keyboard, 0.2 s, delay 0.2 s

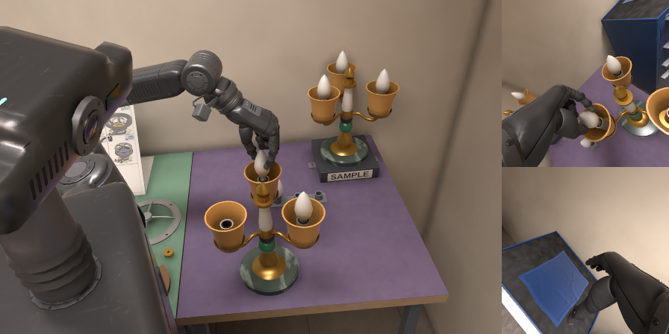R 306 300 -105, 0 100 0, 93 0 37, 96, tips 15 -12 123, 21 106 124, 4 106 125, -13 107 122, -28 104 102. L -20 542 701, 0 100 0, -99 0 15, 6, tips -1 -31 124, 30 -60 126, 7 -44 71, -10 -41 65, -21 -41 58. Base. Camera 811, -5 62 78, 100 8 0

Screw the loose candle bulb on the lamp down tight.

R> w1 L> z12 thumb 10 6 0 index -9 -6 0
